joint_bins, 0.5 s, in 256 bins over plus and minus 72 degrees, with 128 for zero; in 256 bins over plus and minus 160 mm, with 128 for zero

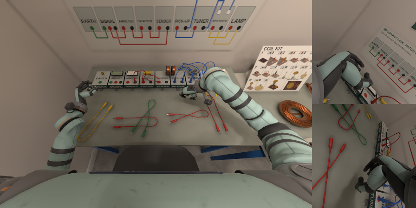R joints 32 45 -29 117 85 -99 11, 428 -179 85, 7 -25 -97, 40 89 -20, 12, tips 15 22 90, 14 56 92, 5 37 62. L joints -15 24 4 131 15 -24 112, 434 291 199, 76 -65 0, -65 -76 0, 11, tips 15 -23 90, 14 -57 91, 5 -37 62. Torso joints 285. Base. Head 0 55. Camera 105 0 576, 50 0 -87, 0 -100 0

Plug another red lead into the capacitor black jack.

170 119 79 101 198 105 35 37 128 128 128 128 128 128 128 128 128 128 128 128 128 128 128 128 36 128 128 128 128 128 128 128 128 128 128 128 128 128 128 128
